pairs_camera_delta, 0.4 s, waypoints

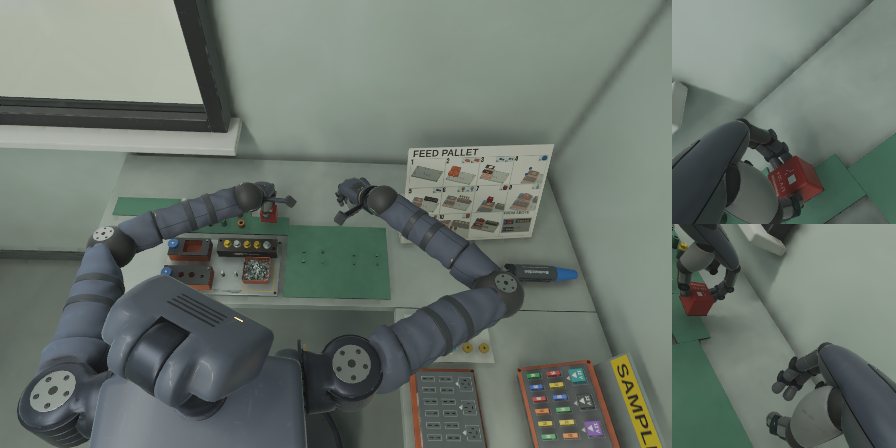R 32 -49 1127, -6 42 91, -49 -81 34, 19, tips 15 30 124, 24 64 126, 6 64 125, -10 40 66, -22 39 60. L -200 -43 1195, -5 55 83, -9 83 -55, 32, tips 15 -24 124, 23 -71 125, 7 -71 125, -10 -40 60, -21 -40 55. Camera 1062, 5 -55 -84

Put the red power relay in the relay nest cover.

R: position x=+0 y=+0 z=+0 grip=+1 thumb thumb_x=+0 thumb_y=+0 thumb_z=+0 index index_x=+0 index_y=+0 index_z=+0 middle middle_x=+0 middle_y=+0 middle_z=+0 ring ring_x=+0 ring_y=+0 ring_z=+0 little little_x=+0 little_y=+0 little_z=+0 | L: position x=-57 y=+0 z=-57 rotation rx=+0.3 ry=-0.9 rz=-1.3 grip=-15 thumb thumb_x=+2 thumb_y=-20 thumb_z=-6 index index_x=-1 index_y=+10 index_z=-2 middle middle_x=+0 middle_y=+11 middle_z=-3 ring ring_x=+0 ring_y=-1 ring_z=-3 little little_x=+0 little_y=-1 little_z=-2
